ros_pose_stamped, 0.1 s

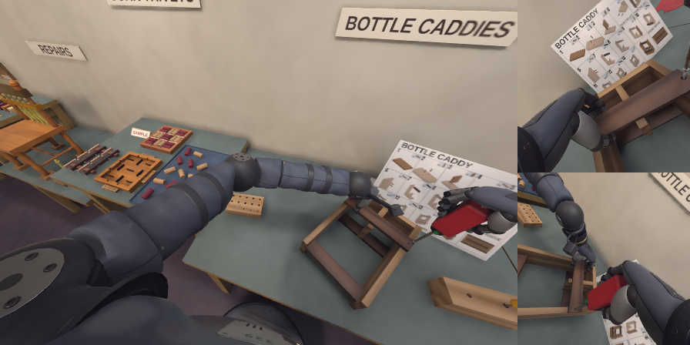R 462 -336 302, 10 3 -99, 84 54 10, 32, tips -4 22 121, 23 65 124, 5 73 125, -12 73 122, -27 68 109. L 570 -210 127, 1 -11 -99, -84 54 -7, 41, tips 15 -17 124, 21 -73 126, 4 -73 125, -12 -74 122, -27 -69 109. Base. Head 20 47. Camera 126 26 672, 64 23 -73, 34 -94 0
right_pose: {position: {x: 0.4620, y: -0.3357, z: 0.3022}, orientation: {x: 0.479, y: 0.876, z: 0.039, w: 0.038}}
right_gripper: {position: 0.0324}
right_thumb: {thumb_x: -0.0041, thumb_y: 0.0217, thumb_z: 0.1215}
right_index: {index_x: 0.0228, index_y: 0.0655, index_z: 0.1242}
right_middle: {middle_x: 0.0052, middle_y: 0.0728, middle_z: 0.1249}
right_ring: {ring_x: -0.0123, ring_y: 0.0732, ring_z: 0.1222}
right_little: {little_x: -0.0274, little_y: 0.0683, little_z: 0.1094}
left_pose: {position: {x: 0.5698, y: -0.2102, z: 0.1269}, orientation: {x: 0.476, y: -0.878, z: 0.053, w: 0.022}}
left_gripper: {position: 0.0415}
left_thumb: {thumb_x: 0.0147, thumb_y: -0.0167, thumb_z: 0.1245}
left_index: {index_x: 0.0211, index_y: -0.0729, index_z: 0.1256}
left_middle: {middle_x: 0.0042, middle_y: -0.0734, middle_z: 0.1254}
left_ring: {ring_x: -0.0125, ring_y: -0.0738, ring_z: 0.1220}
left_little: {little_x: -0.0272, little_y: -0.0687, little_z: 0.1092}
base: {forward: 0.0000, left: 0.0000, turn_left: 0.000}
head: {pan: 0.346, tilt: 0.820}

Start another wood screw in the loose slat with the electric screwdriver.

right_pose: {position: {x: 0.4613, y: -0.3347, z: 0.3026}, orientation: {x: 0.479, y: 0.876, z: 0.040, w: 0.036}}
right_gripper: {position: 0.0173}
right_thumb: {thumb_x: 0.0111, thumb_y: 0.0554, thumb_z: 0.1126}
right_index: {index_x: 0.0209, index_y: 0.0504, index_z: 0.1189}
right_middle: {middle_x: 0.0053, middle_y: 0.0598, middle_z: 0.1203}
right_ring: {ring_x: -0.0117, ring_y: 0.0710, ring_z: 0.1218}
right_little: {little_x: -0.0273, little_y: 0.0688, little_z: 0.1094}
left_pose: {position: {x: 0.5696, y: -0.2100, z: 0.1275}, orientation: {x: 0.477, y: -0.877, z: 0.053, w: 0.022}}
left_gripper: {position: 0.0448}
left_thumb: {thumb_x: 0.0158, thumb_y: -0.0153, thumb_z: 0.1244}
left_index: {index_x: 0.0211, index_y: -0.0765, index_z: 0.1256}
left_middle: {middle_x: 0.0042, middle_y: -0.0765, middle_z: 0.1254}
left_ring: {ring_x: -0.0125, ring_y: -0.0768, ring_z: 0.1220}
left_little: {little_x: -0.0272, little_y: -0.0723, little_z: 0.1092}
